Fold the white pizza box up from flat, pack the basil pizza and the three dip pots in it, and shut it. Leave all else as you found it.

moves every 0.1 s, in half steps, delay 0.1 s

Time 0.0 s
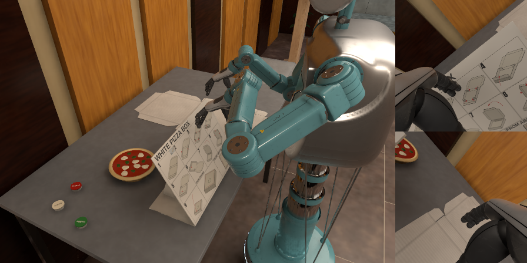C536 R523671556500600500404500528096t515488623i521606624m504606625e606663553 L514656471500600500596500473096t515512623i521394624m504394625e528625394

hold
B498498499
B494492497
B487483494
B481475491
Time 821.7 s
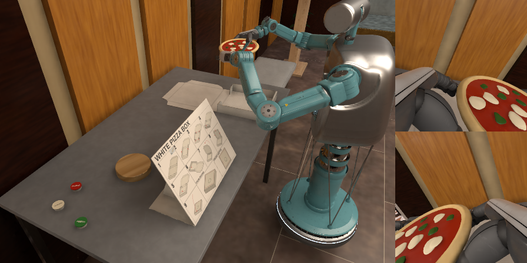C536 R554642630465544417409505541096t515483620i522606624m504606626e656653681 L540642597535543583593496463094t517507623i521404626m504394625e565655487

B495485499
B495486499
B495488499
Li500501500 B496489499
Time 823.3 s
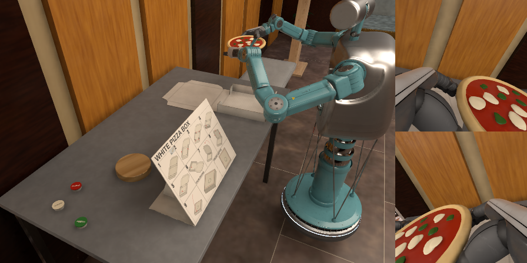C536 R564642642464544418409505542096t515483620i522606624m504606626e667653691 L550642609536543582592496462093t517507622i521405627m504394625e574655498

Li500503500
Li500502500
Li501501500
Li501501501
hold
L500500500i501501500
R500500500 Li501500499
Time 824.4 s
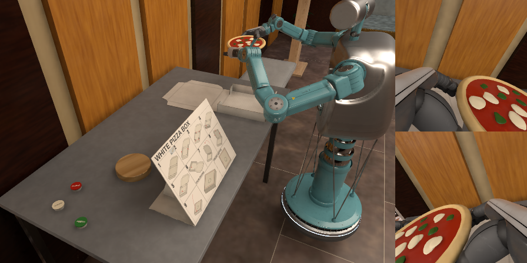C536 R564642642464544418409505542096t515483620i522606624m504606626e667653691 L550642609536544582592496462094t518507623i521403626m504394625e574655498

Li500501500
Li501500499
Li501498499
hold
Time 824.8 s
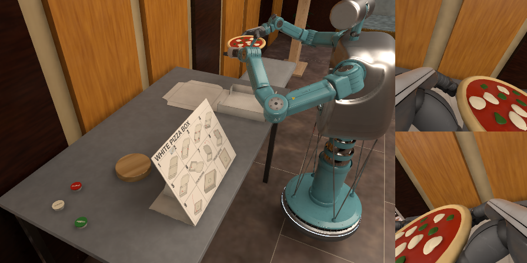C536 R564642642464544418409505542096t515483620i522606624m504606626e667653691 L550642609536544582592496462094t518507623i521404626m504394625e574655498

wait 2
Li500501500
hold
Li500502500
Li500502501
Li500502501
Li500502501
hold
Li501503500
Li501503501
Li501502500
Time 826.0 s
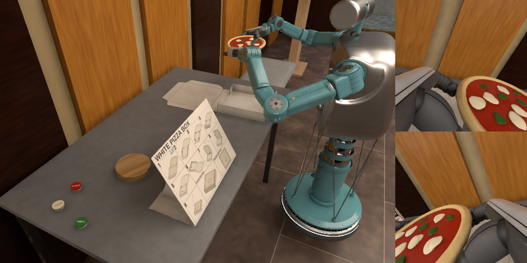C536 R564642642464544418409505542096t515483620i522606624m504606626e667653691 L550642609536544582592496462093t518507622i521405627m504394625e574655498

Rt501500500
Li500502500
Li500503501
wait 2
Lt500499500i501501500
Li501500500
Li501499500
hold
Li501499500
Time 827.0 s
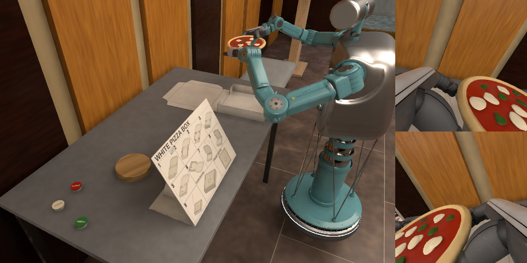C536 R564642642464544418409505542096t515483619i522606624m504606626e667653691 L550642609536544582592496462093t517507622i521404627m504394625e574655498

Li501499499
Li500498499
hold
Rt502500500 Li500501501
hold
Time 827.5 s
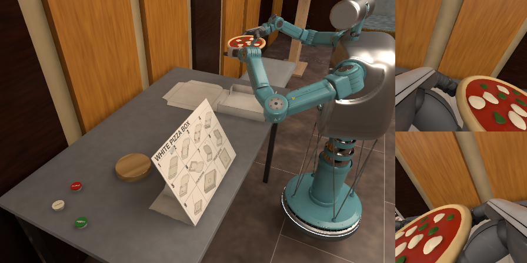C536 R564642642464544418409505542096t515483619i522606624m504606626e667653691 L550642609536544582592496462094t517507622i521402626m504394625e574655498

hold
Li501500500
hold
Li501499499
Li501499499
hold
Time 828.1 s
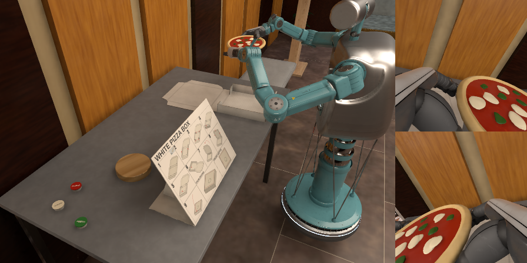C536 R564642642464544418409505542096t516483619i522606624m504606626e667653691 L550642609536544582592496462094t517507622i521402626m504394625e574655498

hold
hold
Li500501500
Rt500501500 Li500502501
Li500503501
Li500503501
Li500504501
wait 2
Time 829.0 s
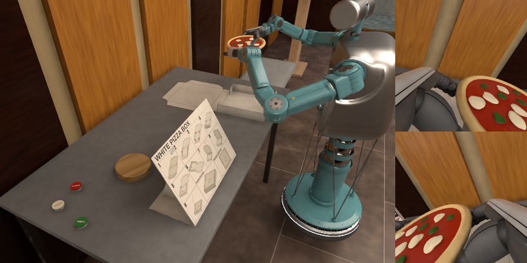C536 R564642642464544418409505542096t515483619i522606624m504606626e667653691 L550642609536544582592496462093t517507622i520404626m504394625e574655498

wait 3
R500506498 L502504500
R502534494t501500500 L504534496
R504564490 L504566490i501501500
R503582486 L503582488
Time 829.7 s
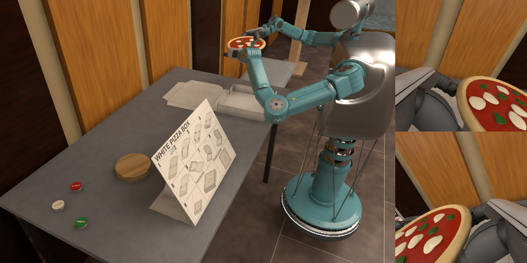C536 R565645641464544418409504542096t515483619i522606624m504606626e668654691 L550645608536544582592496462093t517507622i520404627m504394625e575657497

R503584486 L503582488
R503582486 L505582488
R503582486 L505582488
R503584486 L505584488
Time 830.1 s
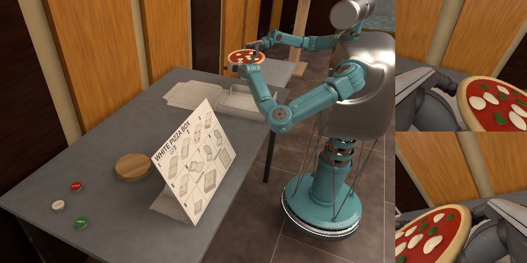C536 R565664638464544418409504542096t515483619i522606624m504606626e673664689 L551664605536544582592496462093t517507622i521405626m504394625e581667491

R501584486500500500500 L503584488e521524481
R501580488 L503582488498500500500
R503580488502500498500 L503580488
R504576490506500496500 L504576490494500502500
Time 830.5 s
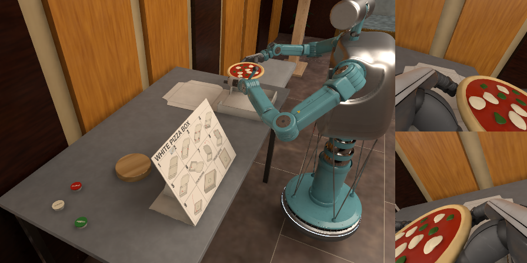C536 R566680636464544418409504542096t515483619i522606624m504606626e675670686 L552680603536544582592495462093t517507622i521405626m504394625e585671488

R502572490510500496500e500516490 L504572490490500504500i501502500
R502568492514500493500 L504568492486500507500i501502501
R502562494518500493500 L502564494482500509500
R502558498524500491500 L500558496479500511500
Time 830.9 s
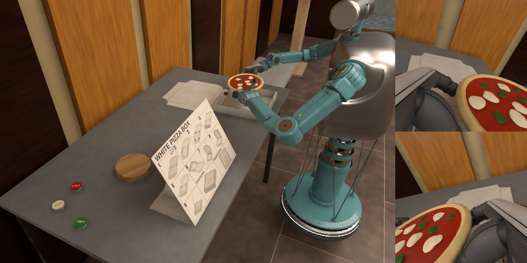C536 R567698634466551421409504542096t515483619i522606624m504606626e675675683 L552698600534551579593496462093t517507622i521405627m504394625e588676487

R500554498527500489500 L502552496473500511500i501503500
R500544500529502485500 L502542498469500514500t501500501i501502500
R500534500533502484500 L500532500467500514500
R500524500535500484500 L500524502467500516500i500499500
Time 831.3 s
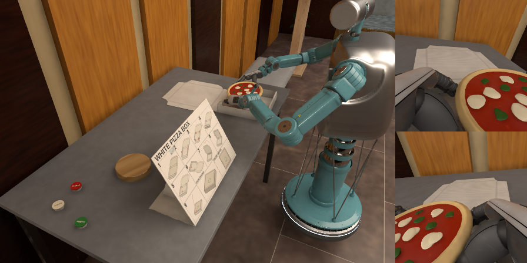C536 R567708634470566431410504542096t515483619i522606624m504606626e673676681 L552708599530566568593496463092t516507622i521406627m504394625e588677489

R500520500535500484500 L500518500467500516500t503499500
R500516500535502484500 L500516502467498516500e483490529
R500514500533502486500 L500512502469498516500
R500510500525500489500 L500506500475500511500t504500500
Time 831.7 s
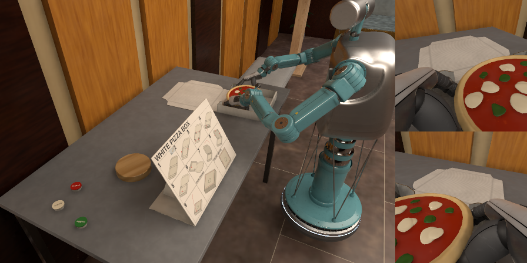C536 R568714636479585452410502544096t515483619i522606624m504606626e666676679 L551715598521585548593498464093t515507623i521404626m504394625e585676496

R500504500520500491500 L500502500480500509500
R502502502518502491500 L498500498482498507500
R502502504516502491500 L498502498484498507500
R502502504514500493500 L498500496486498505500i501500500
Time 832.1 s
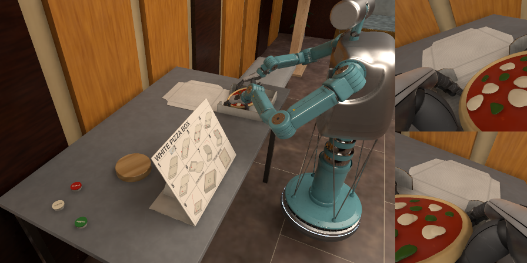C536 R568716636484592463410502544096t515483619i521606624m504606626e663675678 L551716597515592536593499464093t517507623i521404626m505394625e584675499

R502502506512500495500t502500500 L498500494490498502500i500493498
R502500506508502496500 L498500496492500502500i500490498
R502500506508502496500m499500499 L498502496490500502500
R502500506516500491500t500501502 L498502496484500507500t500501501i500495499m499500501
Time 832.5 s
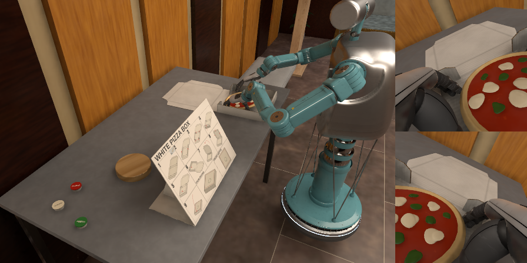C536 R569716638487595472410501544096t516483619i522606624m504606626e661674677 L550716595512595528593499464096t519507623i521396625m504393625e582674501

R500502504523500489500t499503503 L498502494476500509500t497503501
R500502504529500487500e463484488 L498502494471500511500
R502496506531500486500t499502502m500500501 L498498494469498514500t497503500i500501500m499501500
R502470504520500491500t499502501 L498472496478498509500
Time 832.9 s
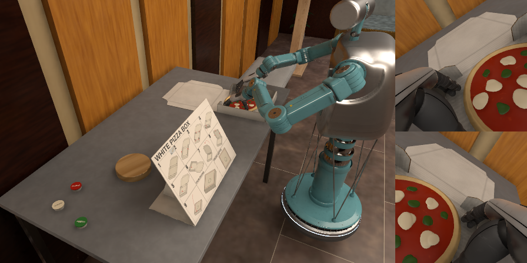C536 R570716640495599489410500544096t516486622i522606624m504606625e654672675 L550716594505599511593500465096t516511624i521393624m504393626e580672507

R500444500 L498442500
R500430500 L500428500e482466503
R500432500 L500434500m501500500
R500458500 L500458500
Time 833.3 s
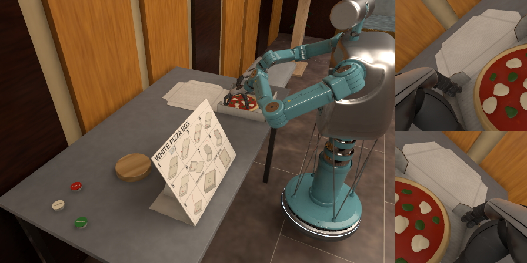C536 R570705640497600495410500544096t515487623i522606624m504606626e651667676 L549705593502600505594500465096t515512623i521399626m503394626e577666509

hold
hold
R500500500
R502498500 L502494498500502500500t500498501i500498500m500502500
